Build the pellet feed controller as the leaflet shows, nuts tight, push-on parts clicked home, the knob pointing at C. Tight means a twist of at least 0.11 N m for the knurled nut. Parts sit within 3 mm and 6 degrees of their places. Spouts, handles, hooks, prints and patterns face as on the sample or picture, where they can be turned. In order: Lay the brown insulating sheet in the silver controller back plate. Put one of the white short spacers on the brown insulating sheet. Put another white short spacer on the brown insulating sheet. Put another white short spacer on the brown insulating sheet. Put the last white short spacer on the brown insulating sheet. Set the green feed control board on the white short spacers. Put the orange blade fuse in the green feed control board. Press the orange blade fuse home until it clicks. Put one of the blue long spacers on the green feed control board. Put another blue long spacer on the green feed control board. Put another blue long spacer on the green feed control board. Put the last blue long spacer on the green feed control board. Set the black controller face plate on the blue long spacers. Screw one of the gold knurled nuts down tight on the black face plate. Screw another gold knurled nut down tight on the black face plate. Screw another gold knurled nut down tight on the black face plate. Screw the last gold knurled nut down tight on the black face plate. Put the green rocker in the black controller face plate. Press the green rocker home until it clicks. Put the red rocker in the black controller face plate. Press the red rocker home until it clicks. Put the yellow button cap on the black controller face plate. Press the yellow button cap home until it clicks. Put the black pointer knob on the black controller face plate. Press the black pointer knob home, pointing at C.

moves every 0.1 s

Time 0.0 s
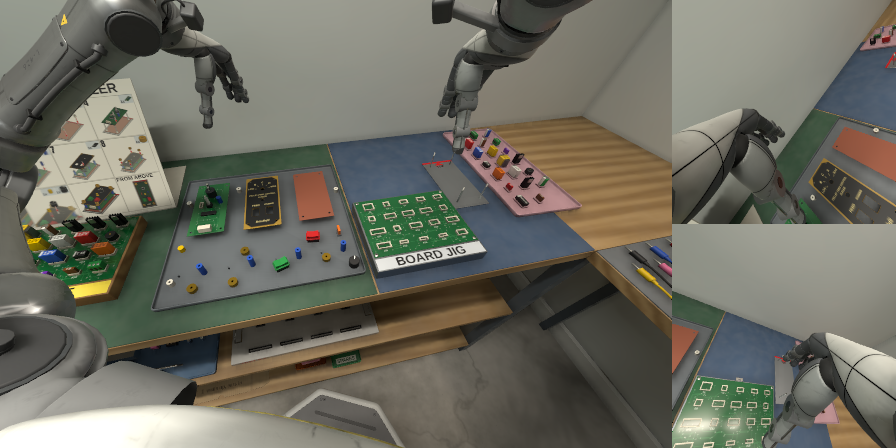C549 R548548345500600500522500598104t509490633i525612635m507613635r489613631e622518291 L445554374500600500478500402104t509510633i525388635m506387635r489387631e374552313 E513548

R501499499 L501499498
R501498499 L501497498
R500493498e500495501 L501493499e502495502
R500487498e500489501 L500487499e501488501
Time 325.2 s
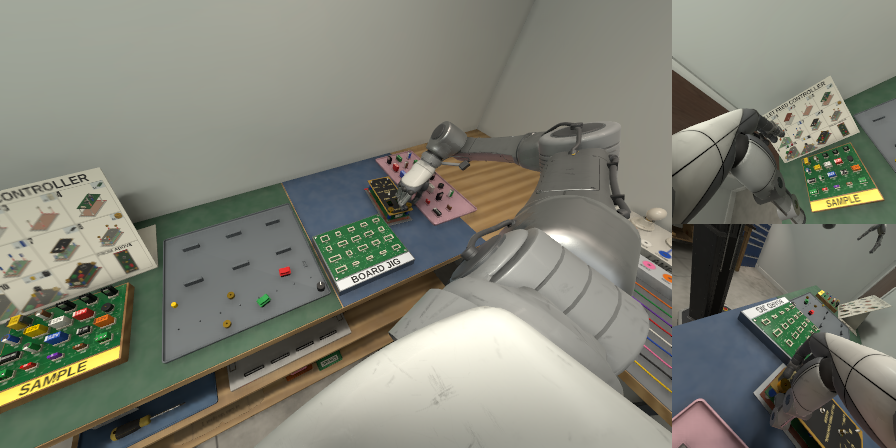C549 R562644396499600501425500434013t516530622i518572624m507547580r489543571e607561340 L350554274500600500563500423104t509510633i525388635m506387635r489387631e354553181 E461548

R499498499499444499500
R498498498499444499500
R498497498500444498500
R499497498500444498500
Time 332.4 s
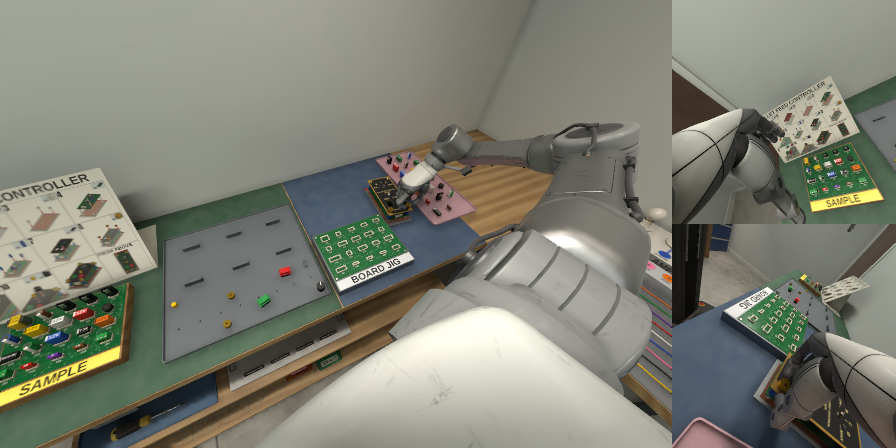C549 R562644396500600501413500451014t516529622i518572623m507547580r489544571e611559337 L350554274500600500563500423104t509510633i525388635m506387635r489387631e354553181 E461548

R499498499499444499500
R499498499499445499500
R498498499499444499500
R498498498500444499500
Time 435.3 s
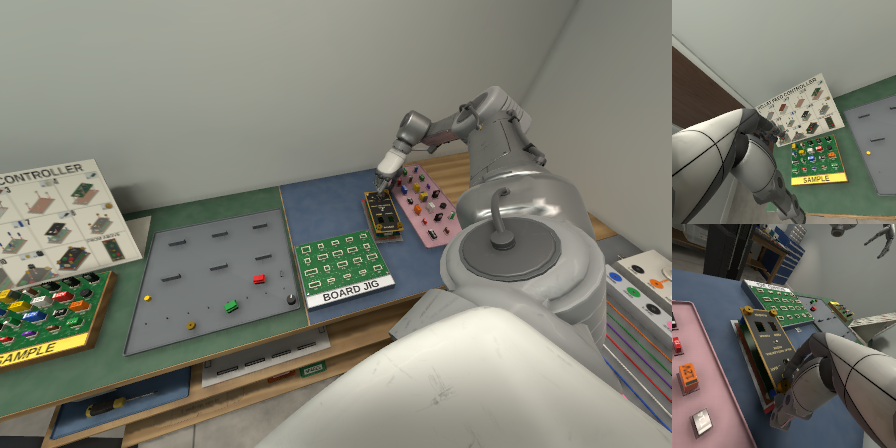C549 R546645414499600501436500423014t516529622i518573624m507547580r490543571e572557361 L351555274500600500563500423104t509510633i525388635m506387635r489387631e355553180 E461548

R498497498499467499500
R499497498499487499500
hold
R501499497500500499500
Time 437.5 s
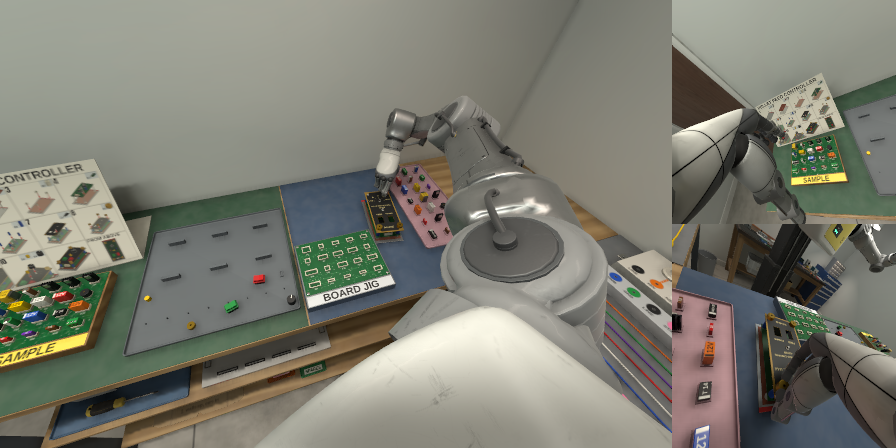C549 R546645414500600500455500411004t517536622i519564623m507547572r490544563e566561363 L351555274500600500563500423104t509510633i525388635m506387635r489387631e355553180 E461548

R501499498501529500500t501519493m500500497
R501499498500530500500t501519493m500501498r499501498
R501499498500530500500t501519493m500501498
R500499498501530501500t501519493m500501499r500502499
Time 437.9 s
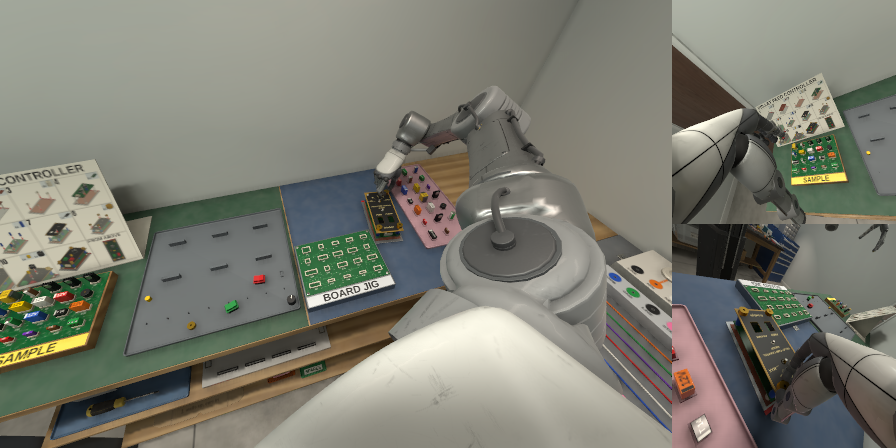C549 R546646414501600499422501438004t517536622i519564623m507548569r489545561e576555360 L351556274500600500563500423104t509510633i525388635m506387635r489387631e355553180 E461548

R500498498501530501500t501519493
R501498498500530500500t501519493
R501498498500531500500t501519493
R500499499501531501500t501519493
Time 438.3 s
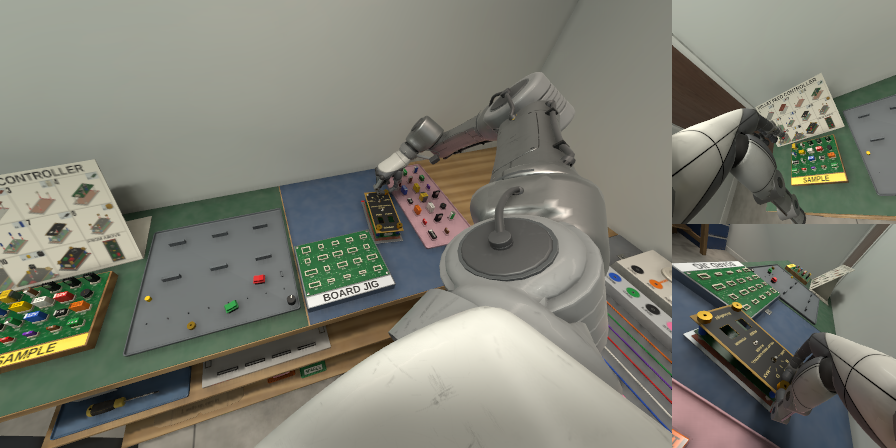C549 R546646414501600499403501478004t517536622i519564623m507548568r489546560e587548355 L351556274500600500563500423104t509510633i525388635m506387635r489387631e355553180 E461548

R500499499501530501500t501519493
R501498499501530500500t501519493
R501499499500530500500t501519493
R501499498500530500500t501518493
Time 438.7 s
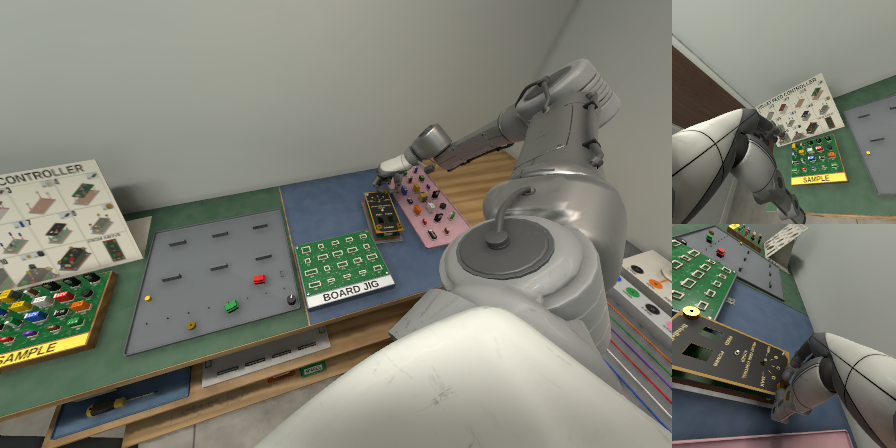C549 R545646414501600499402501522004t517536622i519564623m507548568r489547560e596542349 L351556274500600500563500423104t509510633i525388635m506387635r489387631e355553180 E461548

R501499498501530500500t501518493
R501499499501530500500t501518493
R501499499500530500500t501518493
R501499499500529500500t501518493
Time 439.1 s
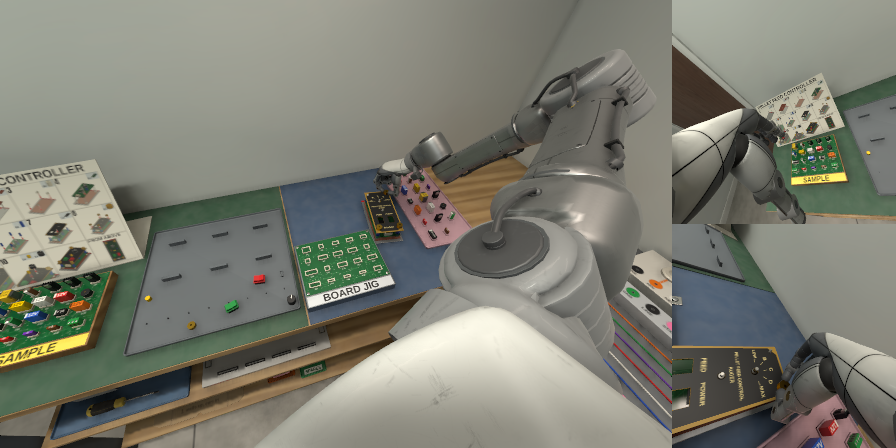C549 R545646414500600499422501562004t517536622i519564623m507548568r489547560e601538345 L351556274500600500563500423104t509510633i525388635m506387635r489387631e355553180 E461548

R501499498501519500500t501518493
Rt501518493
Rt501518493
R501499499500500500500t501518493
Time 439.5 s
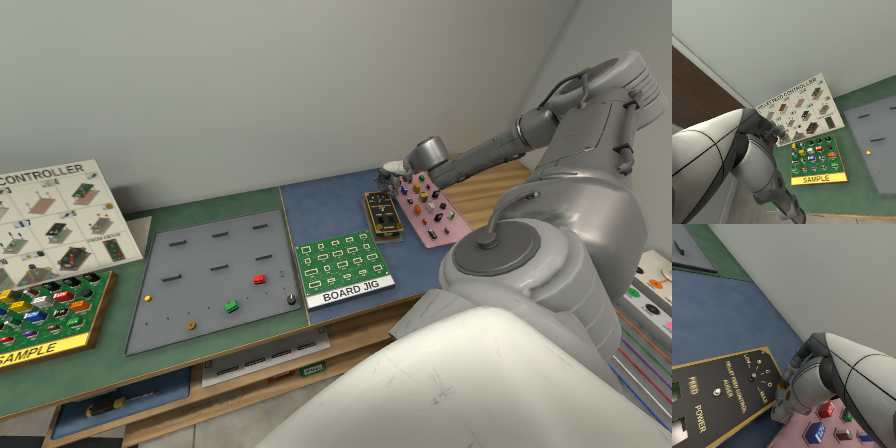C549 R546646414500600500433501574004t517536622i519564623m507548568r489547560e603538343 L351556274500600500563500423104t509510633i525388635m506387635r489387631e355553180 E461548

Rt501518493
Rt501518493
R500499498500501500500t501518493
R500499498500511500500t501518493
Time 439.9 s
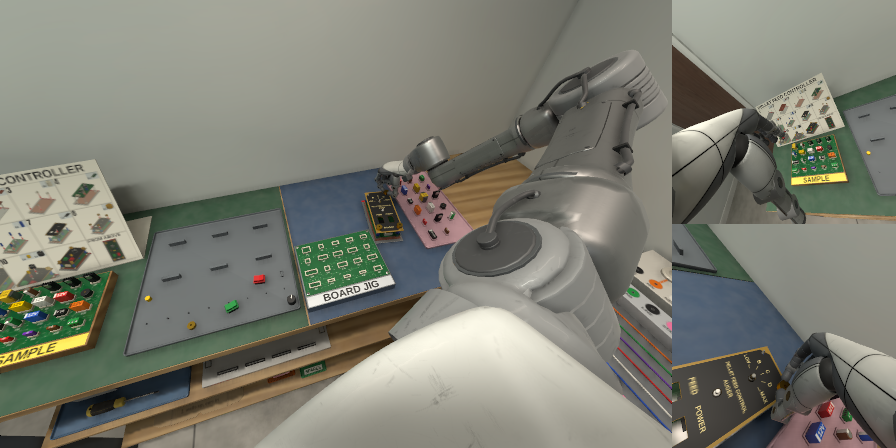C549 R546646414500600499434501575004t517536622i519564623m507548568r489547560e603538343 L351556274500600500563500423104t509510633i525388635m506387635r489387631e355553180 E461548

R501499498500522500500t501518493
R501499498501528500500t501519493e505508497
R501499498501529500500t501518493
R500499498500530500500t501519493
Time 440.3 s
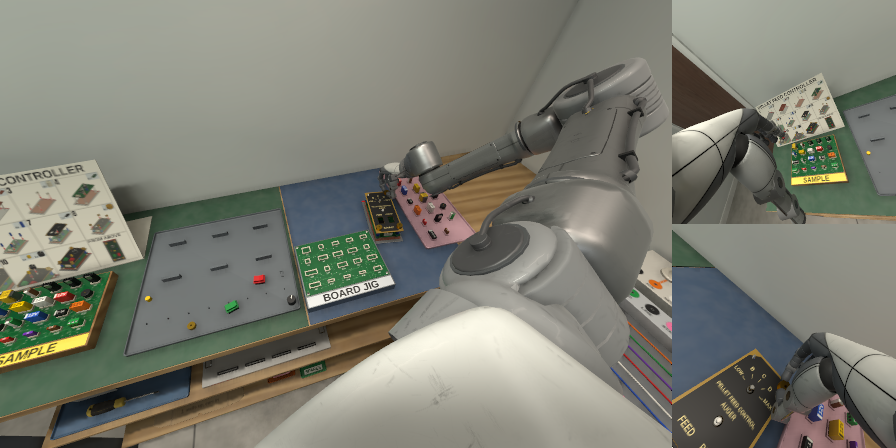C549 R546646414500600500465500594004t517536622i519565623m507548568r489547560e605540342 L351556274500600500563500423104t509510633i525388635m506387635r489387631e355553180 E461548

R499499498500530500500t501518493
R499499498500529500500t501518493
R500499498500529500500t501518493
R500499498500530500500t501518493
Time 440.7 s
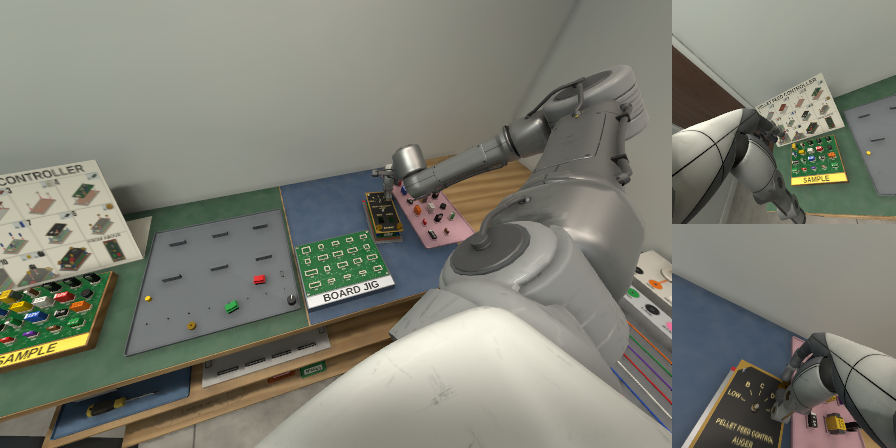C549 R546646414499600500508500600004t517536622i519565623m507548568r489547560e603543344 L351556274500600500563500423104t509510633i525388635m506387635r489387631e355553180 E461548

R500499498500528500500t501518492e485509512
R500499498500518499500t501518492i503483491
R500499497500507499500t501518492
Rt501518493
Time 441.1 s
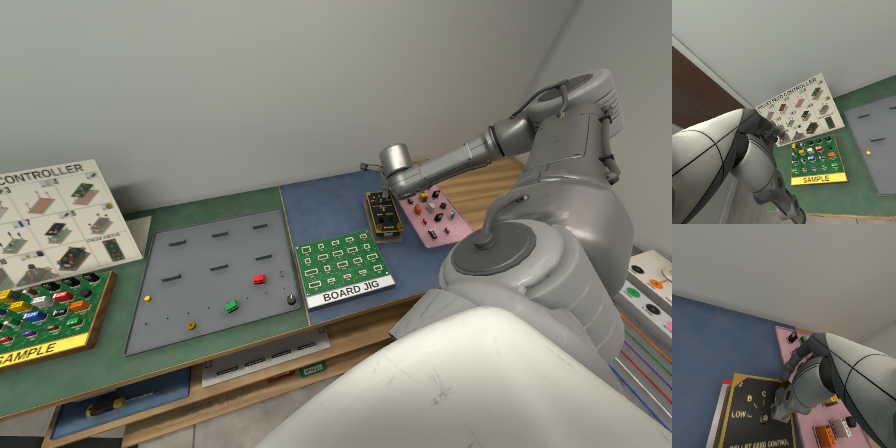C549 R546645414500600500535500594003t517537622i521564623m507548568r489547560e599545347 L351555274500600500563500423104t509510633i525388635m506387635r489387631e355553180 E461548

Rt500515494i500485493
R500499498500500500500t501513495i500486493
Rt500505498i500495498
Rt500499500i501500500
Rt500498500i501501500
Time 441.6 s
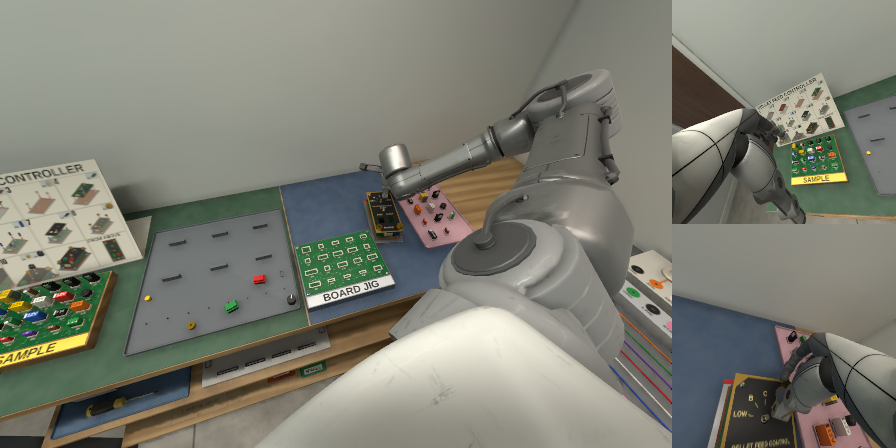C549 R546645414500600500535500594002t518538622i521565624m507548568r489547560e599545347 L351555274500600500563500423104t509510633i525388635m506387635r489387631e355553180 E461548

hold
Rt500498500i501501500
Rt499497500i500503500
Rt499494500i499507500m500499503r500499503
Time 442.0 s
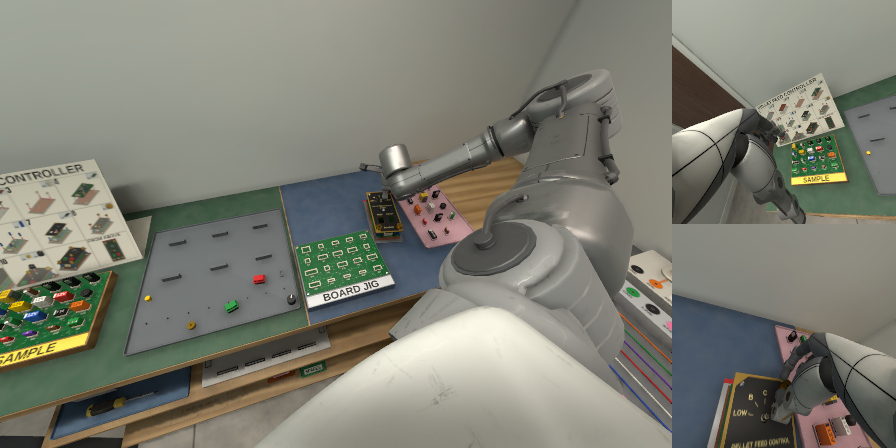C549 R546646414500600500535500594006t517535622i522567624m507548568r489546560e599545347 L351555274500600500563500423104t509510633i525388635m506387635r489387631e355553180 E461548

Rt499494500i497507499m500499506r500498506
Ri497504500m500500506r500497507
R500499499500498500500m499500507r500498507
R501499499500486500500i499499500m499500506r500499505
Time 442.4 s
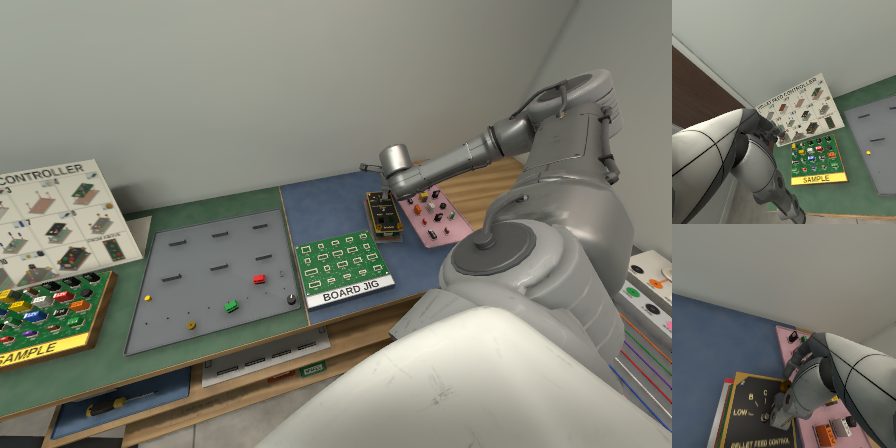C549 R546646414500600500531500595014t516530622i519573624m507547576r489543569e599545347 L351555274500600500563500423104t509510633i525388635m506387635r489387631e355553180 E461548

R502498499500472500500i499499500m500499505
R503498499500465501500m500500503r500500502
R503498499500462501500
R503498499500462501500
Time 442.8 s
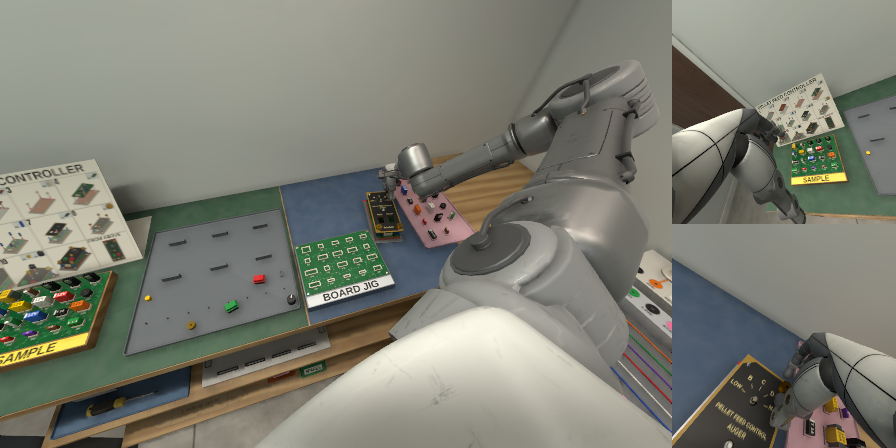C549 R546646414501600499480501598013t516530622i518572624m507547580r489543571e604541343 L351555274500600500563500423104t509510633i525388635m506387635r489387631e354553180 E461548

R503498500500464501500
R502498500501476501500
hold
hold
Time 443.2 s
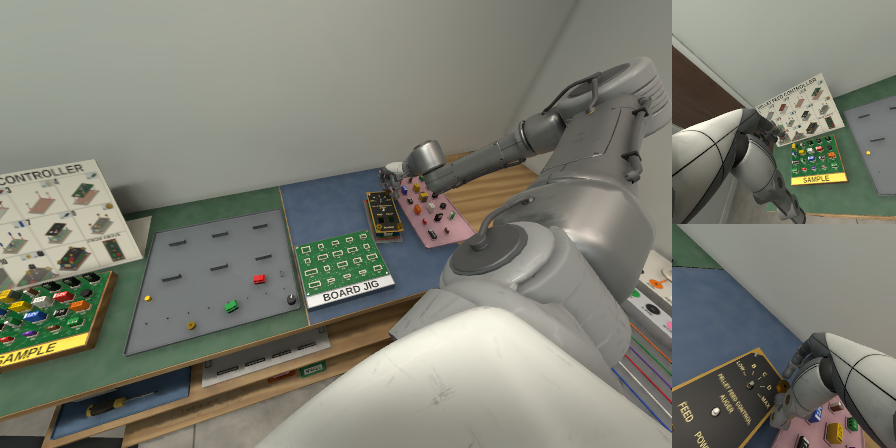C549 R547645414500600500454500589014t516530622i518572624m507547580r489543571e606540341 L350555274500600500563500423104t509510633i525388635m506387635r489387631e354553180 E461548

hold
R500498499500500500500
hold
Rt500503500i500497500
Rt501505500i501495500
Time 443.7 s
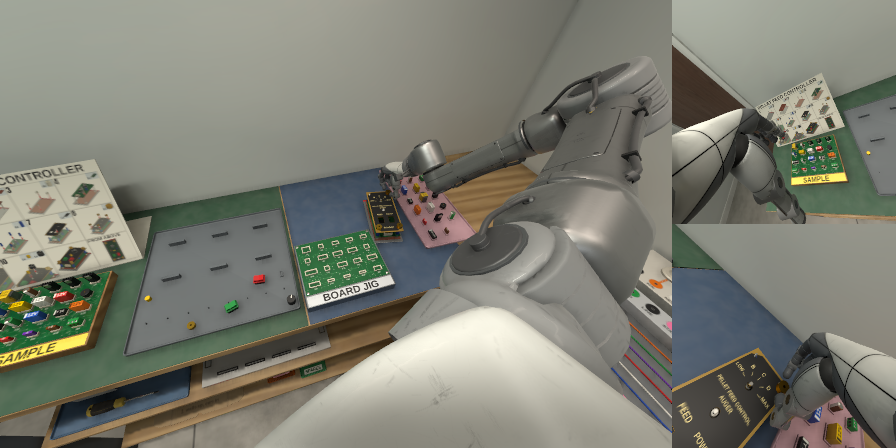C549 R547645414500600500454500589013t516530622i518572624m507547580r489543571e606540341 L350555274500600500563500423104t509510633i525388635m506387635r489387631e355553180 E461548

hold
Rt501505500i501495500
Rt500499500i500495500
Rt500499500i500495500
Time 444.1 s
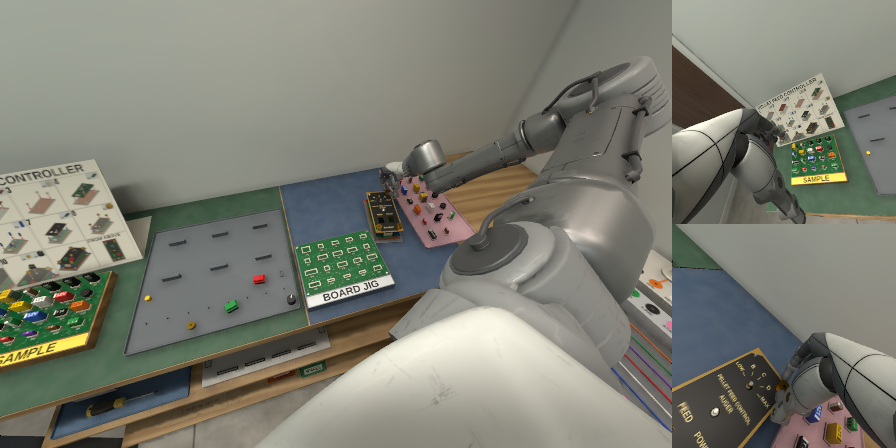C549 R547645414500600500454500589006t517534622i519566624m507547580r489543571e606540341 L350555274500600500563500423104t509510633i525388635m506387635r489387631e354553180 E461548

R501499499500505500500t500503499i500497498
R501500498500515500500t501512497i501491496m500500498r500500498
R501500498500523500500t502519494i503486492m500500496r500500497
R500499498500526500500t502520493i503484491r500500497
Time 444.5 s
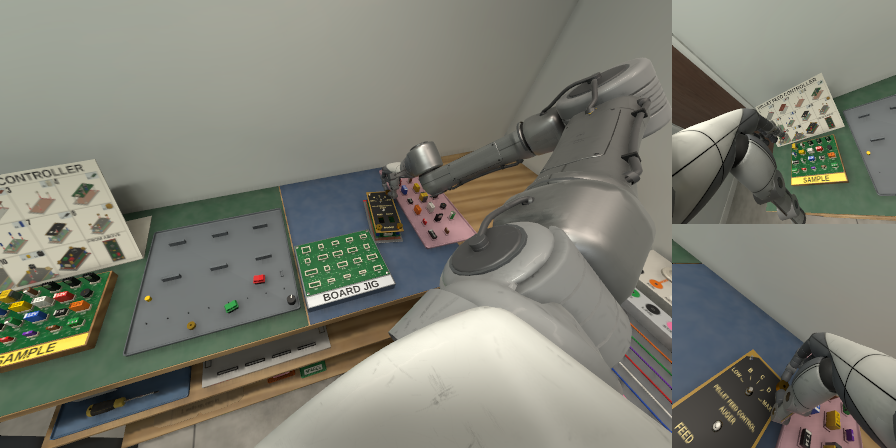C549 R547645414500600499472500596004t517535622i519564623m507547578r489543570e605540342 L351555274500600500563500423104t509510633i525388635m506387635r489387631e355553180 E461548

R500499498500526500500t502517494i503485492m500500497r500500497e491503508
R500499499500526499500t501511497i501490496m500500497r500500497
R501499499500526499500t501512496i501489495m500500497r500500497
R501500499500527500500t501514495i501487494m500500497r500500497
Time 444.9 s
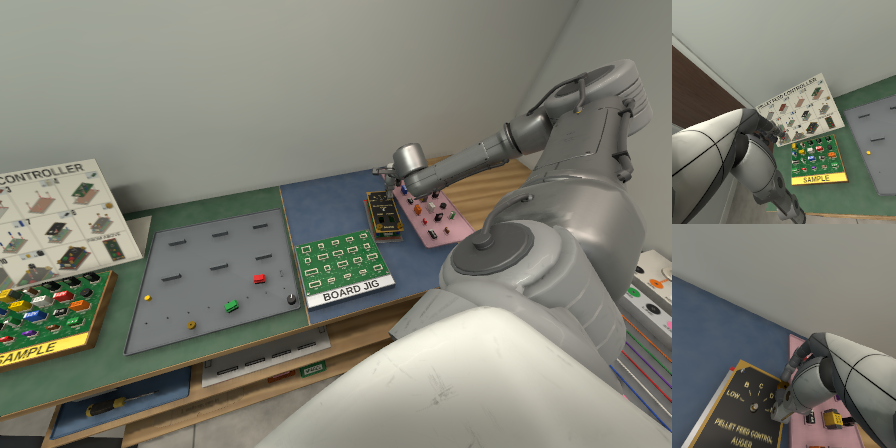C549 R547645414500600499511501599004t517536622i519565624m507547574r489543566e603542345 L351555274500600500563500423104t509510633i525388635m506387635r489387631e355553180 E461548

R501500499500522500500t501509497i501491496m500500497r500501497
R501500498500511499500t501510497m500500497r500501497
Rt501512496i502489495m500500497r500501497
Rt501514495i502487494m500501497r500501498
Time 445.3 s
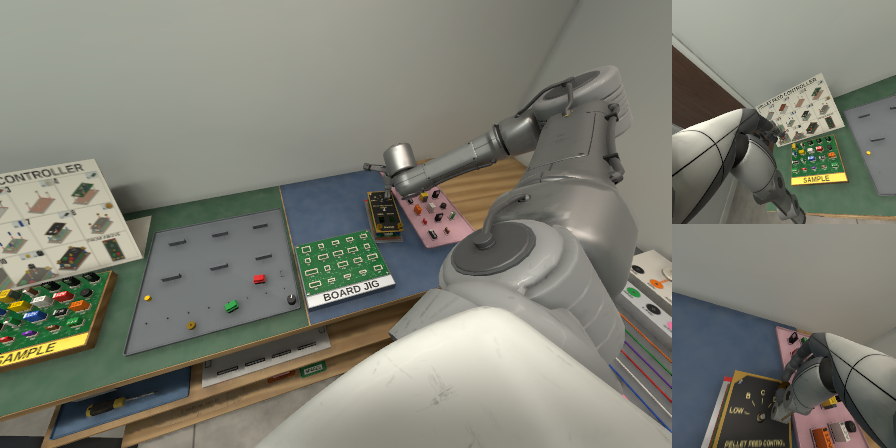C549 R547645414500600500531500595003t517536622i519564623m507547570r489544562e600544346 L351555274500600500563500423104t509510633i525388635m506387635r489387631e355553180 E461548

Rt501515494i502485492
Rt501508497i501492496
Rt500501500i500499500m500499501r500499501
Rt500499500i500501500m500499502
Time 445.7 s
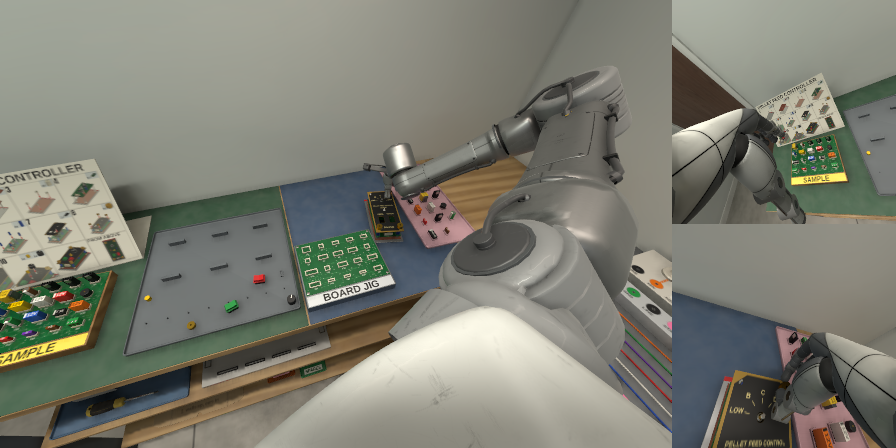C549 R547645414500600500531500595004t517536622i519565623m507548568r489545561e600544346 L351555274500600500563500423104t509510633i525388635m506387635r489387631e355553180 E461548

hold
Rt500498500i500501500
Rt500498500i500501500
Rt499495500i500504500
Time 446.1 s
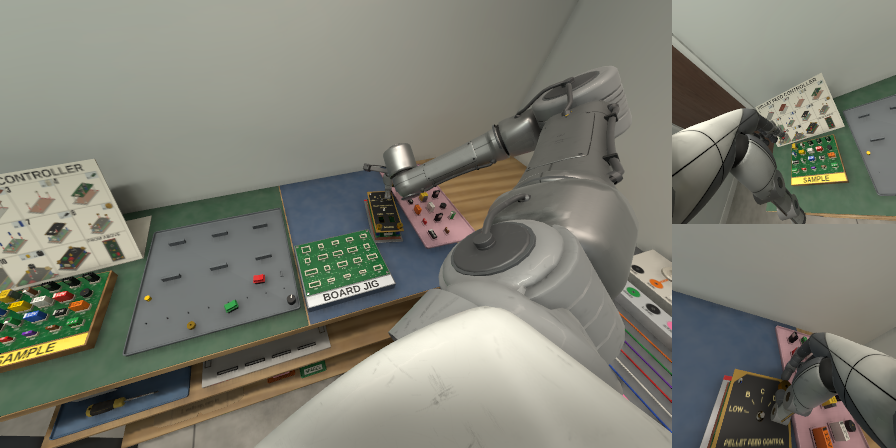C549 R547645414500600499530501595006t517534622i519567624m507547570r489544562e600544346 L351555274500600500563500423104t509510633i525388635m506387635r489387631e355553180 E461548

Rt499495500i499507500m500500504r500500504
Rm500500507r500499506
Ri499502500m500500507r500499506
Rm500500506r500500505
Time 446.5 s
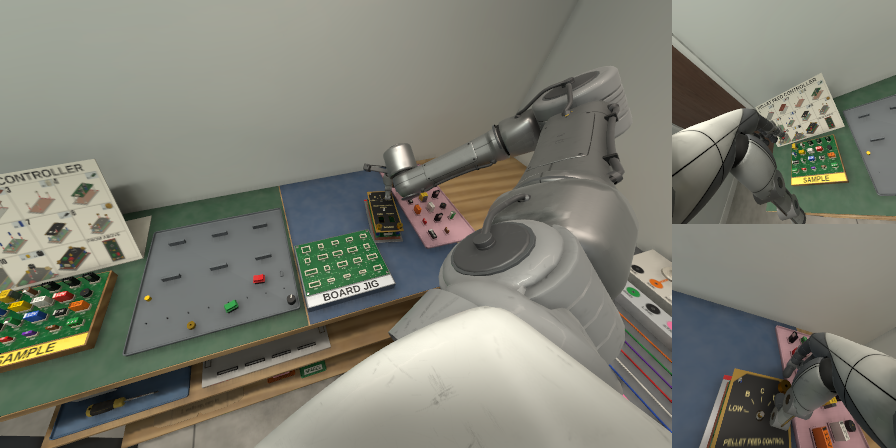C549 R547645414500600499530501595014t516530622i518573624m507547576r489543568e600544346 L351555274500600500563500423104t509510633i525388635m506387635r489387631e355553180 E461548

R501498499
R502498499r500500502
R503499498m500500501
R502499498r500500501
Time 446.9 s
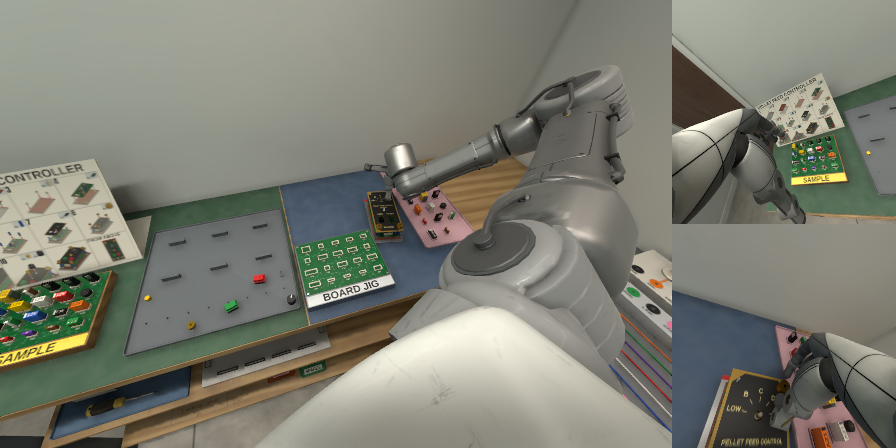C549 R548645414500600499530501595014t516529622i518572624m507547580r489543571e600543346 L351555274500600500563500423104t509510633i525388635m506387635r489387631e355553180 E461548

hold
hold
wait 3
R501498500
hold
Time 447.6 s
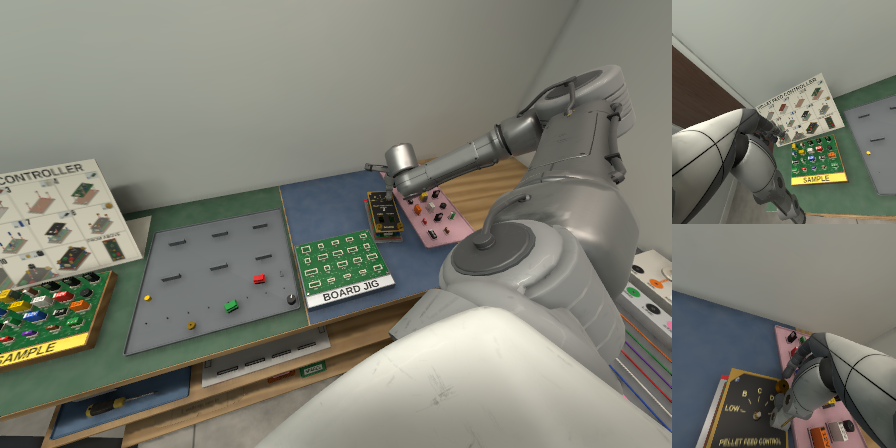C549 R548645414500600499530501595014t516529622i518572624m507547580r489543571e601543346 L351555274500600500563500423104t509510633i525388635m506387635r489387631e355553180 E461548

R500499499
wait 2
Rt501503500i500497500
Rt501505500i500495500
Ri500495500
Rt501505500i501495500
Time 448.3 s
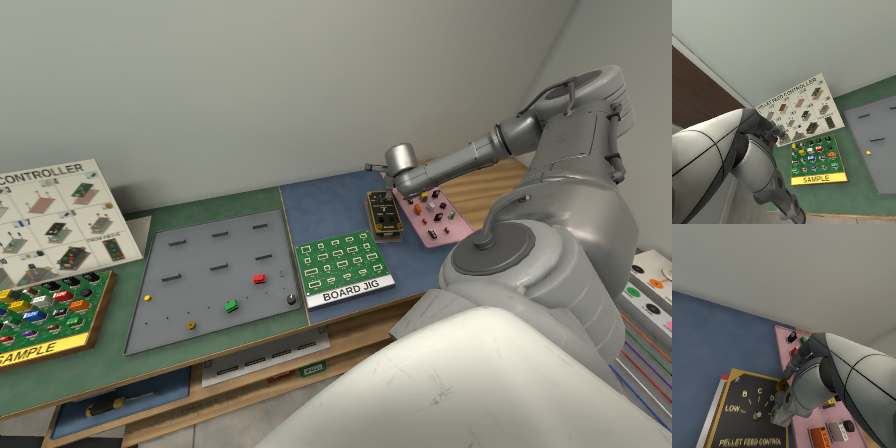C549 R548645414500600499530501595008t517533622i518568624m507547580r489543571e601543346 L351555274500600500563500423104t509510633i525388635m506387635r489387631e355553180 E461548

Rt501505500i501495500
Rt500500499i501495500
Rt501510496i501490495m500500499r500500499
Rt502522491i504479487m500500497r500500497
Rt504533484i506471478m500500496
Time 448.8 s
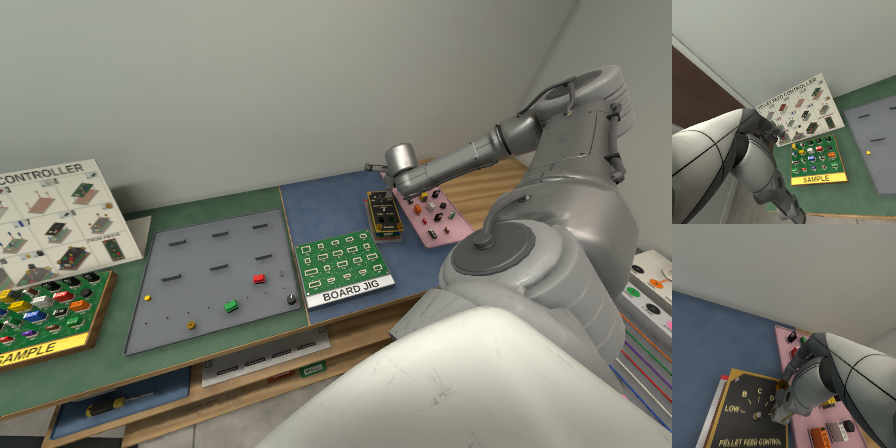C549 R548645414500600499530501595004t517535622i519564623m507547579r489544570e601543346 L351555274500600500563500423104t509510633i525388635m506387635r489387631e355553180 E461548

Rt504532485i507472481r500500497
Rt504532485m500500497r500500497
Rt503532485m500500497r500500497
Rt504532485m500500497r500500497
